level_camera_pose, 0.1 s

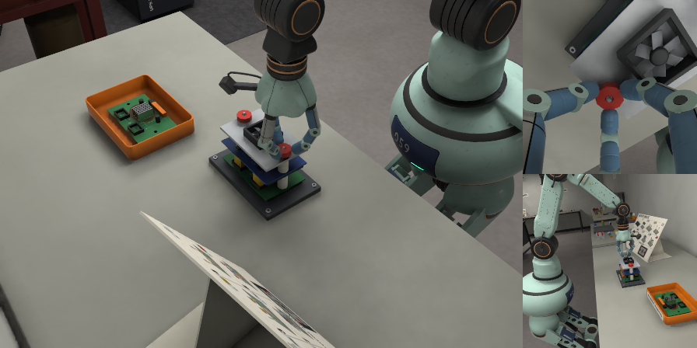R 35 613 688, 0 100 0, 60 0 80, 24, tips 0 -20 146, 17 10 146, -18 10 146. Base. Camera 732, 0 70 71, 100 0 0
R509653422500600500560500580024t500500500i500500500m500500500 B500500500

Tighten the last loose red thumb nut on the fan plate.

R509652422500600500551500586027t500499500i501500500m499500500
